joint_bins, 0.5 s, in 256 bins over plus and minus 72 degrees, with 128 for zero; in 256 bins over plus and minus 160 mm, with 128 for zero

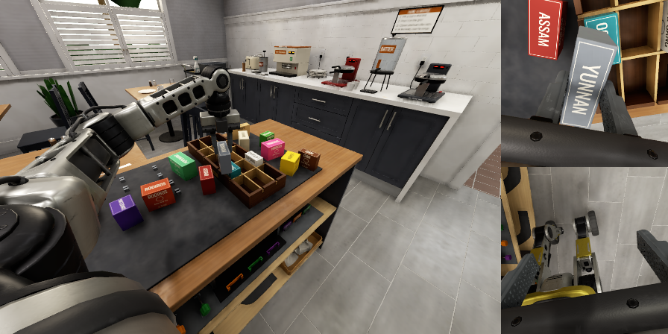R joints 119 55 -89 131 -61 98 -102, 291 -179 266, 0 0 -100, 0 -100 0, 110. L joints 78 62 -62 80 81 -106 66, 476 421 179, 0 0 -100, 77 -63 0, 35. Torso joints 442. Base. Head 35 35. Camera 111 51 472, 66 47 -58, 58 -81 0

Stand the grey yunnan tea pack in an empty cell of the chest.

129 128 128 128 129 128 128 255 141 89 119 89 119 131 159 76 126 128 128 128 128 128
